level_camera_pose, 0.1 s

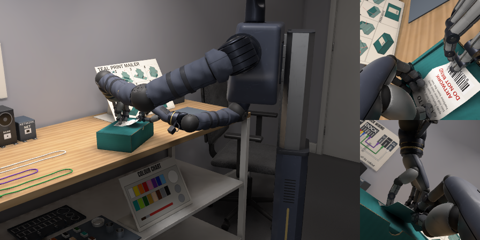R -169 456 1603, -79 46 41, -45 -88 13, 0, tips 16 43 123, 22 51 126, 2 48 124, -12 46 121, -28 49 110. L -249 471 1624, 0 100 1, -31 1 -95, 29, tips 17 -25 123, 21 -70 124, 4 -69 124, -13 -73 122, -27 -75 109. Base. Camera 1418, 0 28 96, 100 1 0
R458614651421546541455412513000t500500500i500500500m500500500r500500500l500500500 L438618656500600501469501405029t500500500i500500500m500500500r500500500l500500500 B500500500

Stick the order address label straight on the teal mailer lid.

R458615650423547543455412515000t506538475i496471485m503491494 L437621655500600500469500405034t498502500i501499501m500497501r500499500
